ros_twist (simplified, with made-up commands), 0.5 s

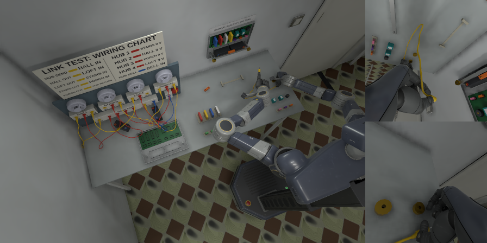R 645 -236 4, 0 0 -100, 87 -50 0, 12, tips 17 28 105, 18 67 108, 6 43 74, -10 40 66, -22 39 59. L 605 18 301, 91 -41 3, 8 25 97, 0, tips 15 -38 125, 16 -56 125, 6 -44 68, -10 -41 60, -21 -41 54. Base. Camera 57 663 1474, 34 -10 -93, -34 -94 -3

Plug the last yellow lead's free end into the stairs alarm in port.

right_twist: {linear: {x: -0.057, y: -0.015, z: 0.000}, angular: {x: 0.01, y: 0.00, z: 0.00}}
right_gripper: {position: 0.014}
right_thumb: {thumb_x: -0.001, thumb_y: -0.002, thumb_z: 0.002}
right_index: {index_x: 0.000, index_y: 0.000, index_z: 0.000}
right_middle: {middle_x: 0.000, middle_y: 0.000, middle_z: 0.000}
right_ring: {ring_x: 0.000, ring_y: 0.000, ring_z: 0.000}
right_little: {little_x: 0.000, little_y: 0.000, little_z: 0.000}
left_twist: {linear: {x: 0.000, y: 0.000, z: 0.000}, angular: {x: 0.00, y: 0.00, z: 0.00}}
left_gripper: {position: 0.000}
left_thumb: {thumb_x: 0.000, thumb_y: 0.000, thumb_z: 0.000}
left_index: {index_x: 0.000, index_y: 0.000, index_z: 0.000}
left_middle: {middle_x: 0.000, middle_y: 0.000, middle_z: 0.000}
left_ring: {ring_x: 0.000, ring_y: 0.000, ring_z: 0.000}
left_little: {little_x: 0.000, little_y: 0.000, little_z: 0.000}
cmd_vel: {linear: {x: 0.000, y: 0.000}, angular: {z: 0.000}}
